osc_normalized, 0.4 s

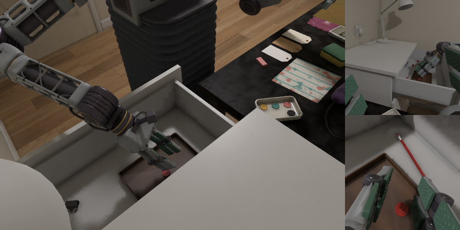R 543 -395 57, 55 38 -74, 56 -83 -1, 39. L 539 134 318, 26 -96 -7, -90 -27 35, 112. Camera 881 -585 669, -55 36 -75, 63 77 -9

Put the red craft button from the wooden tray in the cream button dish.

[0.016, -0.055, -0.165, 0.000, 0.000, 0.000, 0.30, 0.000, 0.000, 0.000, 0.000, 0.000, 0.000, -1.00]
